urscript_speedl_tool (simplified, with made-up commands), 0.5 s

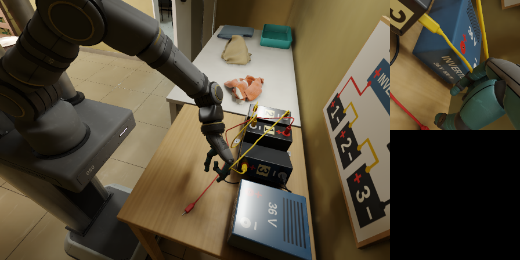R 59 454 280, -33 88 -33, 70 -1 -72, 19, tips 13 17 104, 12 61 105, 5 37 63. Base. Camera 545, 1 71 71, 100 -2 0

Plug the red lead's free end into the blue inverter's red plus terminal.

speedl(in_tool([0.040, 0.001, -0.055, 0.00, 0.39, -0.01]), a=5)
rq_move(193)
set_thumb([0.000, 0.000, 0.000])
set_index([0.000, 0.000, 0.000])
set_middle([0.000, 0.000, 0.000])
set_base([0.000, 0.000, 0.000])
